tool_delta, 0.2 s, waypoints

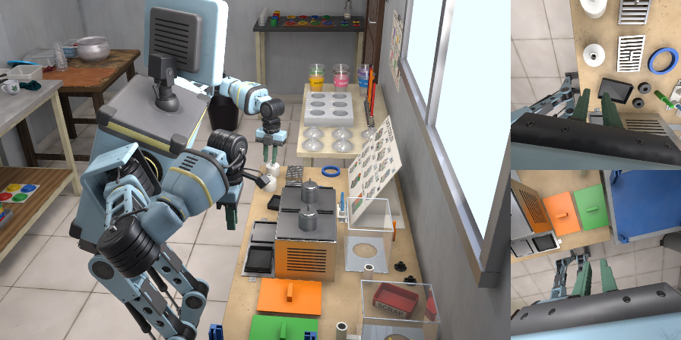R -80 726 1012, 0 100 0, -13 0 -99, 17. L 27 944 1726, -6 100 -7, 93 3 -37, 22. Base. Camera 1109, -2 50 87, 100 3 0

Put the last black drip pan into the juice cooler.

R500500501 L475509516499502499500 B500500500
